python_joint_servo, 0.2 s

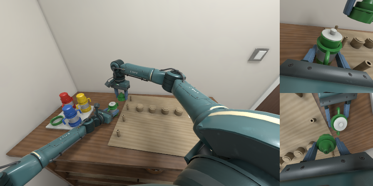R joints 86 33 -80 65 -96 95 -92, 584 -238 968, -1 0 -100, 83 55 0, 57. L joints 63 1 -92 52 -17 4 -95, 611 -173 863, 50 -81 -30, -86 -52 -1, 57. Torso joints 391. Base. Head -35 34. Camera 102 -51 1338, 68 -47 -56, -57 -82 0
right.servo_j([1.501, 0.573, -1.403, 1.142, -1.672, 1.666, -1.598])
right.gripper.move(0.057)
left.servo_j([1.103, 0.019, -1.602, 0.901, -0.299, 0.072, -1.663])
left.gripper.move(0.057)
torso.move(0.391)
base.move(0.000, 0.000, 0.000)
head.move(-0.607, 0.592)

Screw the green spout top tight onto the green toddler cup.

right.servo_j([1.506, 0.434, -1.418, 1.021, -1.688, 1.645, -1.697])
right.gripper.move(0.048)
left.gripper.move(0.048)
head.move(-0.606, 0.592)
